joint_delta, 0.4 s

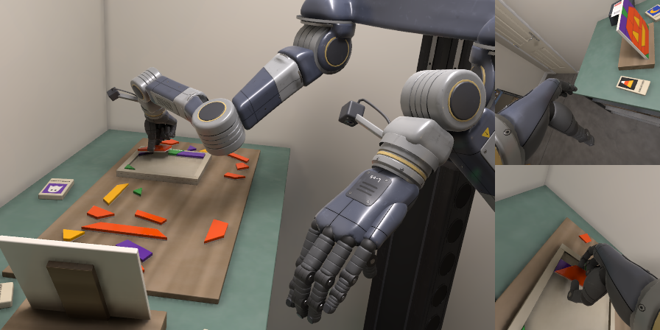R joints 8 59 81 81 -87 -69 53, 280 -616 45, 0 0 -100, -69 -73 0, 18, tips 17 24 107, 17 68 108, 6 45 63, -10 42 56, -22 41 51. L joints 52 55 -49 105 40 -98 20, 517 277 198, 0 0 -100, -100 0 0, 96, tips 15 12 123, 21 -106 124, 4 -106 125, -13 -107 122, -28 -104 102. Torso joints 621. Base. Camera 911 596 517, -58 -73 -35, -80 60 7

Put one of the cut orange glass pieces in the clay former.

R472477520536541535513485t500507497i501493497m500500500r500500500l500500500 B500500500
